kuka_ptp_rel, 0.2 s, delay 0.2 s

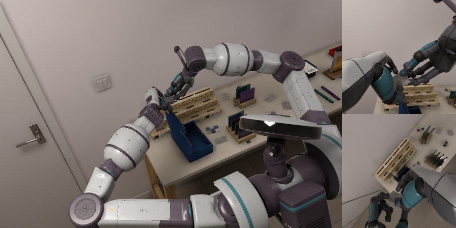R joints 132 22 -75 98 89 -90 158, 715 146 403, 13 76 -63, 35 -64 -69, 20, tips 21 38 153, 30 79 154, 6 77 154. L joints 134 71 -91 126 54 -43 93, 721 177 376, 37 -59 -71, -93 -17 -34, 25, tips 24 -26 134, 25 -88 135, 9 -55 82. Torso joints 419. Base. Camera -408 534 1361, 70 -23 -67, -41 -91 -11

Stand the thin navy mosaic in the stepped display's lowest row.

R: PTP_REL {A1 0.04, A2 -0.09, A3 -0.01, A4 -0.01, A5 -0.01, A6 -0.03, A7 0.07}
R: GRIP(9.0)
R: SET_thumb({thumb_x 0.0, thumb_y 1.7, thumb_z 0.0})
R: SET_index({index_x 0.0, index_y -2.5, index_z 0.0})
R: SET_middle({middle_x 0.0, middle_y -3.0, middle_z 0.0})
L: PTP_REL {A1 0.01, A2 0.13, A3 0.00, A4 0.04, A5 0.06, A6 0.07, A7 -0.07}
L: GRIP(9.9)
